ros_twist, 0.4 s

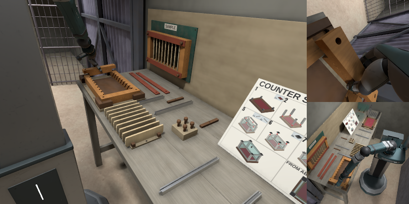R 493 -485 63, -23 -44 -87, 97 -14 -18, 35, tips 14 22 124, 21 72 125, 4 72 125. Base. Camera -674 -75 482, 69 -53 -49, -59 -80 3

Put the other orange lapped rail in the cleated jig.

twist: {linear: {x: 0.002, y: 0.000, z: -0.023}, angular: {x: 0.00, y: 0.00, z: 0.00}}
gripper: {position: 0.020}
thumb: {thumb_x: 0.000, thumb_y: 0.000, thumb_z: 0.000}
index: {index_x: 0.000, index_y: 0.000, index_z: 0.000}
middle: {middle_x: 0.000, middle_y: 0.000, middle_z: 0.000}
cmd_vel: {linear: {x: 0.000, y: 0.000}, angular: {z: 0.000}}
